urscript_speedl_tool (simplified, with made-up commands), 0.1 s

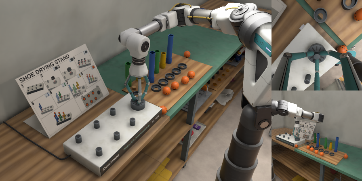R 18 822 1065, 0 100 -3, 92 -1 -38, 21, tips 0 -17 198, 15 9 198, -13 9 199. Base. Camera 1742, 1 58 81, 100 -1 0

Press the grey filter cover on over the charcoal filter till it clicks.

speedl(in_tool([0.000, 0.000, 0.000, 0.00, 0.00, 0.00]), a=5)
rq_move(200)
set_thumb([0.000, 0.000, 0.000])
set_index([0.019, 0.007, 0.004])
set_middle([-0.011, 0.001, 0.000])
set_base([0.000, 0.000, 0.00])
